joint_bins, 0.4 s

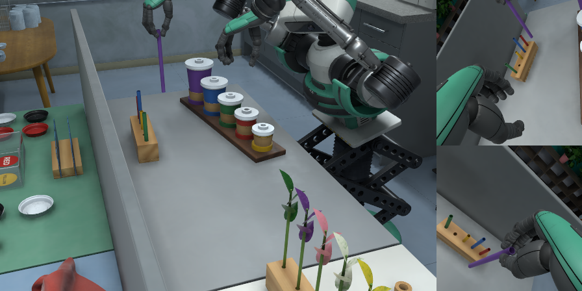R joints 139 24 -79 67 -97 92 -141, 644 -89 1119, 1 0 -100, 100 8 1, 5, tips 15 38 124, 21 58 125, 3 56 125, -12 52 121, -28 54 109. L joints 150 60 -86 96 117 -87 1, 499 204 1112, 1 0 -100, -71 70 0, 44, tips 15 -17 124, 21 -76 126, 4 -76 125, -12 -77 122, -28 -79 110. Torso joints 101. Base. Camera 922 1284 1495, -28 -83 -48, -95 32 0

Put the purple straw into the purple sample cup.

146 172 129 174 139 154 151 0 128 128 128 128 128 128 128 128 128 128 128 128 128 128 128 128 128 128 128 128 128 128 116 128 128 128 128 128 128 128 128 128 128 128 128 128 128 128 129 128 128 128
